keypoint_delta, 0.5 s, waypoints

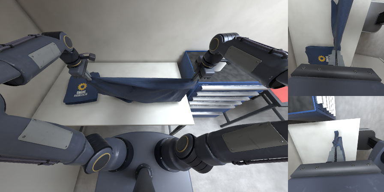R 296 418 389, 0 99 14, 2 14 -99, 4. L -319 413 391, 0 99 15, 5 15 -99, 4. Base. Head 0 57. Camera 1588, 0 84 54, 100 0 0

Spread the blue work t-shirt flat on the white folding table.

R501413456501499506500499515 L494416463499498514500497505
